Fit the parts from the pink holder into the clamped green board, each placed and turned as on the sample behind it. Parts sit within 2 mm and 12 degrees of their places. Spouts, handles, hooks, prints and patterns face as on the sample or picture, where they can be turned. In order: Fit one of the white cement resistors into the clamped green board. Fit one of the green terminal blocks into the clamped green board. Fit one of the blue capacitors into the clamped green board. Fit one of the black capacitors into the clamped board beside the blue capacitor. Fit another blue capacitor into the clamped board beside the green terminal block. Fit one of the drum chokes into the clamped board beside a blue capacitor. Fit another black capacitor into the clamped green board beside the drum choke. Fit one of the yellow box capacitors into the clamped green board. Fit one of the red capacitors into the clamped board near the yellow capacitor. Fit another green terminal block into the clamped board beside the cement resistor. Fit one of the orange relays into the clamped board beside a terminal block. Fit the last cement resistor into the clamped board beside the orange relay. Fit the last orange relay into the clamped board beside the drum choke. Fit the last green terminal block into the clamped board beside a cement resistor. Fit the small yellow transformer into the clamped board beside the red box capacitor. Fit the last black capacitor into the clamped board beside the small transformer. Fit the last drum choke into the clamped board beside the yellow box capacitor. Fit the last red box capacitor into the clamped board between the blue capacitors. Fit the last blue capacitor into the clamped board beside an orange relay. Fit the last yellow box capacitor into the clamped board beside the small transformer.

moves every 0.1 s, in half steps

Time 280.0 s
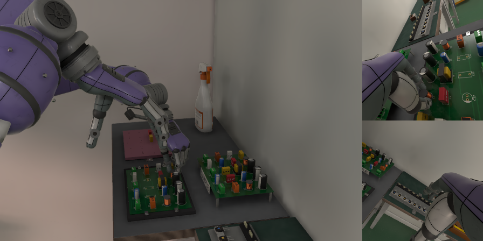C521 R476565394500600500599500517096t515488623i521606624m504606625r487607622e431556329 L492627478502600499434502575009t515469624i516436626m507455563r490457555e420574546

Li499496500m500501507r500503506
Lm500500505r500502508
L500498500m500500503
L500486500m500501504r500500504
L500474500t500497500i500505499m499501506r500500503
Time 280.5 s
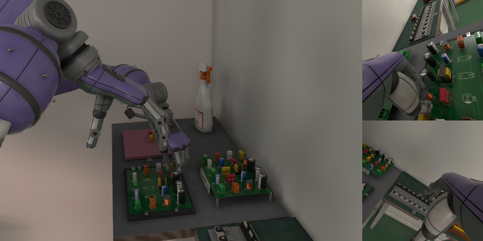C521 R476565394500600500599500517096t515488623i521606624m504606625r487607622e431556329 L492626478502600499434502575014t515474624i515432626m507457571r490460565e420574546

L499462504
L496460512500496500500t501492499i502509498m500499501r500500499
L490466532500486500500t500497500i500502500m500499501r500501500
L481474555500476500500t500495499i500504499m500499500r500500499
L473486581498466499500t499501501i499498501m500500501r500500501e434488542
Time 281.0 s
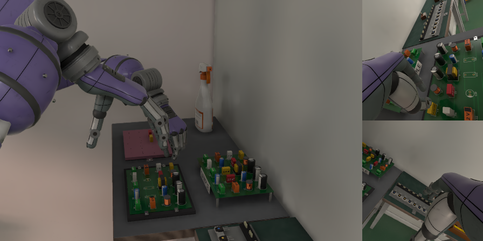C521 R476565394500600500599500517096t515488623i521606624m504606625r487607622e431556329 L489617487502600499425502566004t515467624i516440624m506456574r490460565e415570549

L467492597498460499500t500497499i500503499m500501500e419490546
L466496603498458499500t500502501i500498501
L466498603500458500500
L467500604500456500500
L468500602500456500500t500501500m500499500
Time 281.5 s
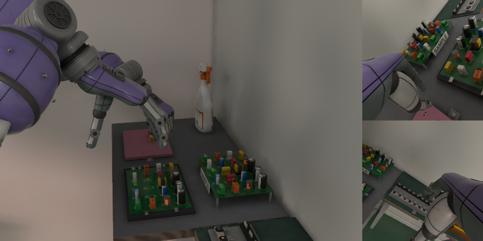C521 R476565394500600500599500517096t515488623i521606624m504606625r487607622e431556328 L481617514504600499405504532006t515469625i516438626m506457574r490460566e393571560

L467500604500458500500
L466500603500458500500
L463504606500456500500
L467504601501458498500
L472508590501462498500
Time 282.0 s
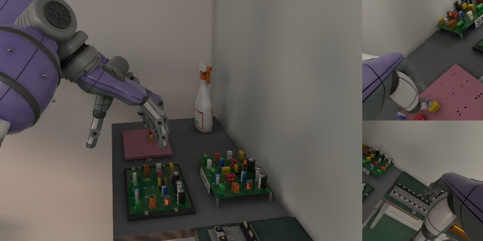C521 R476565394500600500599500517096t515488623i521606624m504606625r487607622e431556328 L472617541505600500400505494007t515469624i516438626m506456574r490460566e375574563

L475512578500468500500
L485514550500480500500
L492510526502488501500
L497506508
hold
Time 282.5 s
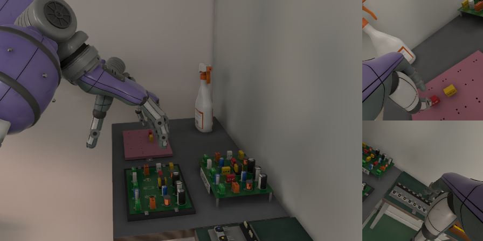C521 R476565394500600500599500517096t515488623i521606624m504606625r487607622e431556329 L468620550504600501402505480007t515469624i516438626m506456574r490460566e369575563

hold
L500500500
L500502500
L500512500
L500524500
L500530500
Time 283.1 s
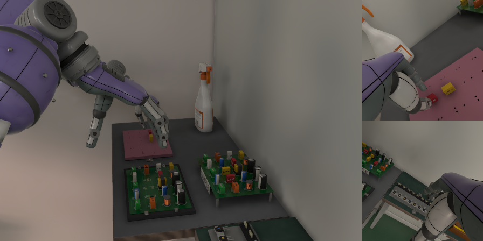C521 R476565394500600500599500517096t515488623i521606624m504606625r487607622e431556329 L469623550504600501402504481007t515469624i516438626m506456574r490460566e369575563

L500530500
L500522500
L500516500t500497500i500503500
L500508500t500494500i500505500
L500504500i500506500
